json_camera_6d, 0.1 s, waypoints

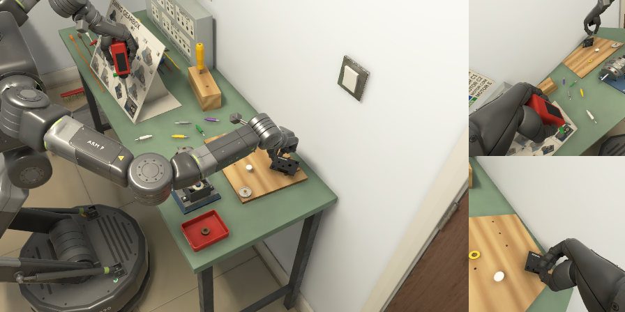R 124 -3 1238, 1 66 75, 60 -61 52, 7, tips 15 36 124, 24 58 125, 6 59 125, -10 41 62, -21 39 57. L -338 -289 1245, -3 69 73, -93 24 -26, 36, tips 15 -19 124, 21 -70 125, 4 -70 125, -13 -68 121, -27 -67 109. Base. Camera 992, 3 -69 -72
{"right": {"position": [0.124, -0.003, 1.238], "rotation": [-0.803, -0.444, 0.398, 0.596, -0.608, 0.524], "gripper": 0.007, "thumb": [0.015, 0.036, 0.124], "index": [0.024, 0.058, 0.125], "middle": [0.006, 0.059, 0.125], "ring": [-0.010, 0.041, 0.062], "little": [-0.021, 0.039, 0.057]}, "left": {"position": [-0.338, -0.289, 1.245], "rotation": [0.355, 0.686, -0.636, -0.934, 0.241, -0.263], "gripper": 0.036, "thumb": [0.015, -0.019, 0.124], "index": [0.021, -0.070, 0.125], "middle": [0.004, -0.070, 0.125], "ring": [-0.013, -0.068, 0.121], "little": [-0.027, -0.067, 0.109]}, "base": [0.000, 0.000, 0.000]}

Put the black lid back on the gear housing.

{"right": {"position": [0.148, 0.011, 1.266], "rotation": [-0.907, -0.316, 0.278, 0.421, -0.694, 0.584], "gripper": 0.015, "thumb": [0.015, 0.032, 0.124], "index": [0.024, 0.061, 0.126], "middle": [0.006, 0.062, 0.125], "ring": [-0.010, 0.041, 0.065], "little": [-0.021, 0.040, 0.059]}, "left": {"position": [-0.338, -0.290, 1.244], "rotation": [0.356, 0.684, -0.637, -0.934, 0.242, -0.263], "gripper": 0.021, "thumb": [0.017, -0.058, 0.111], "index": [0.020, -0.048, 0.118], "middle": [0.005, -0.057, 0.120], "ring": [-0.012, -0.063, 0.120], "little": [-0.027, -0.067, 0.109]}, "base": [0.000, 0.000, 0.000]}
